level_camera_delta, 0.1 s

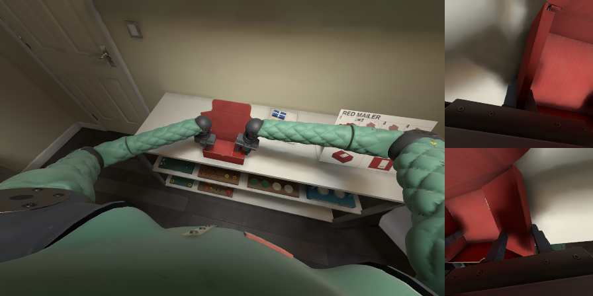R 110 697 471, -18 98 5, 95 18 -25, 49. L -96 738 521, 0 100 0, 97 0 -24, 9. Base. Head 12 54. Camera 759, 0 82 58, 100 0 0

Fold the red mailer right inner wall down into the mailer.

R498515500495500481490 L500504499500501500491 B500500500 E500499
